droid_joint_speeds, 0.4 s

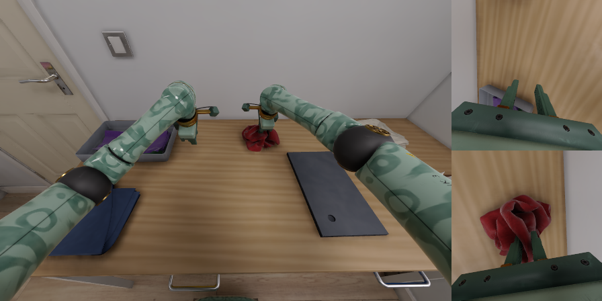R joints 89 10 -79 38 86 -77 -39, 744 -159 78, 39 0 -92, 92 2 39, 18. L joints 69 16 -48 86 81 -126 -1, 627 118 130, 37 1 -93, -93 0 -37, 34. Torso joints 261. Base. Head 0 46. Camera 180 0 516, 70 0 -72, 0 -100 0

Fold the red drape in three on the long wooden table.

[0.00, 0.00, 0.00, 0.00, 0.00, 0.00, 0.00, 0.92, 0.00, 0.00, 0.00, 0.00, 0.00, 0.00, 0.00, 0.69, 0.000, 0.000, 0.000, 0.000, 0.00, 0.00]
